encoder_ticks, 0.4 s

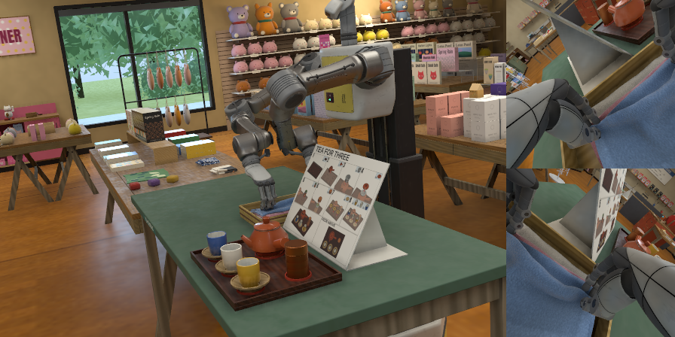R joints 66 18 -82 91 72 -44 -9, 533 172 60, 0 0 -100, -7 100 0, 8, tips 16 37 134, 25 63 135, 6 59 136, -11 59 131. L joints 84 28 -117 119 -105 88 19, 342 181 54, 0 0 -100, -8 -100 0, 3, tips 16 -38 135, 25 -58 136, 7 -57 136, -12 -56 131. Torso joints 789. Base. Camera 1191 1855 593, -34 -92 -21, -92 37 -11
2802,2251,1118,3088,2867,1549,1945,8,16,37,134,25,63,135,6,59,136,-11,59,131,3005,2365,712,3405,856,3047,2263,3,16,-38,135,25,-58,136,7,-57,136,-12,-56,131,789,0,0,2048

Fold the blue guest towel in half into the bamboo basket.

2802,2251,1118,3088,2868,1549,1945,0,17,42,134,25,55,135,7,52,135,-11,52,131,3005,2365,712,3405,856,3046,2263,1,18,-58,129,23,-46,132,6,-48,133,-12,-52,131,789,0,0,2048
